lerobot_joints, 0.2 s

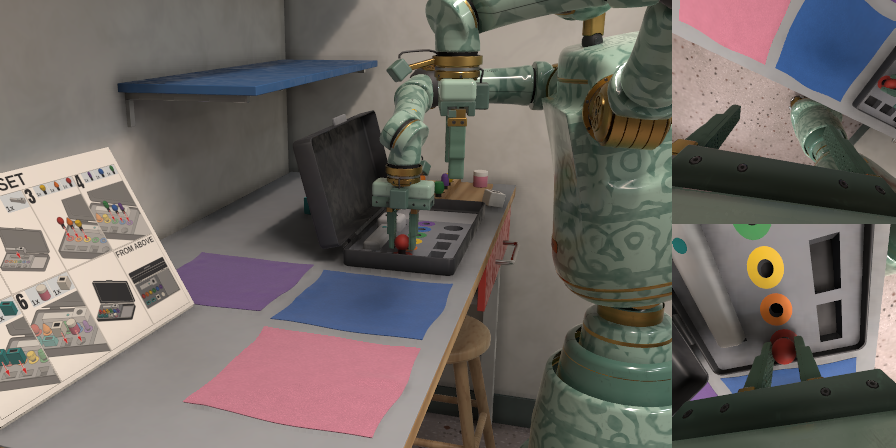R joints 105 -3 -103 84 -114 92 -19, 461 80 51, 0 0 -100, -98 21 0, 28. L joints 18 129 4 121 156 -93 54, 384 376 267, 0 0 -100, 0 -100 0, 110. Torso joints 221. Base. Camera 438 1433 469, 11 -96 -27, -99 -11 -1
{"right_j1.pos": 105.4, "right_j2.pos": -2.6, "right_j3.pos": -103.2, "right_j4.pos": 84.5, "right_j5.pos": -114.2, "right_j6.pos": 91.7, "right_j7.pos": -18.7, "right_grip.pos": 25, "left_j1.pos": 17.8, "left_j2.pos": 129.1, "left_j3.pos": 3.9, "left_j4.pos": 120.9, "left_j5.pos": 156.0, "left_j6.pos": -92.9, "left_j7.pos": 54.3, "left_grip.pos": 100, "t1.pos": 221.3, "forward.pos": 0.0, "left.pos": 0.0, "turn_left.pos": 0.0}

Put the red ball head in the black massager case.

{"right_j1.pos": 104.8, "right_j2.pos": -2.9, "right_j3.pos": -103.7, "right_j4.pos": 84.0, "right_j5.pos": -114.5, "right_j6.pos": 91.3, "right_j7.pos": -18.6, "right_grip.pos": 0, "left_j1.pos": 17.8, "left_j2.pos": 129.1, "left_j3.pos": 3.9, "left_j4.pos": 120.8, "left_j5.pos": 156.0, "left_j6.pos": -92.9, "left_j7.pos": 54.3, "left_grip.pos": 100, "t1.pos": 221.3, "forward.pos": 0.0, "left.pos": -0.1, "turn_left.pos": 0.0}
